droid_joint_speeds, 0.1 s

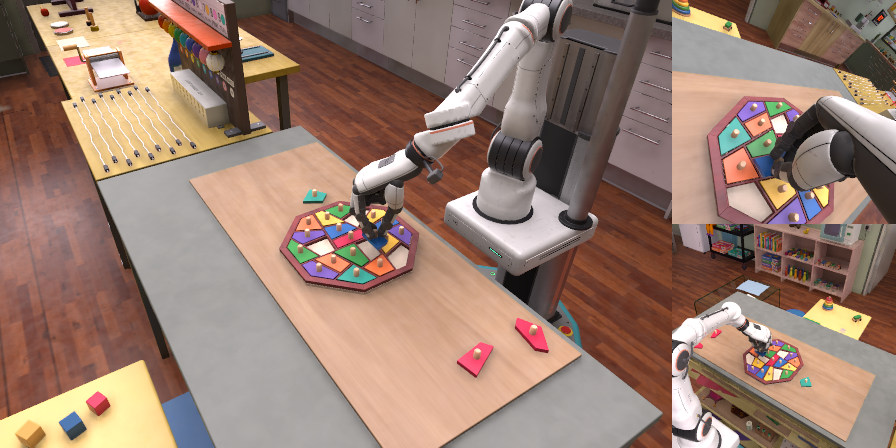R joints -19 -6 118 -57 65 65, 549 55 91, 0 2 -100, 71 -70 -1, 2, tips 21 55 177, 34 78 179, 9 79 178, -14 58 86, -31 57 78. Torso joints 376. Base. Camera 1097 796 797, -41 -69 -60, -85 52 -1

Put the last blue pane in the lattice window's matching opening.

[0.08, 0.17, -0.05, -0.01, 0.05, 0.19, 1.00, 0.000, 0.000, 0.000, 0.000, 0.000, 0.000, 0.000, 0.000, 0.000, 0.000, 0.000, 0.000, 0.000, 0.000, 0.000, 0.000, 0.000, 0.000, 0.00]
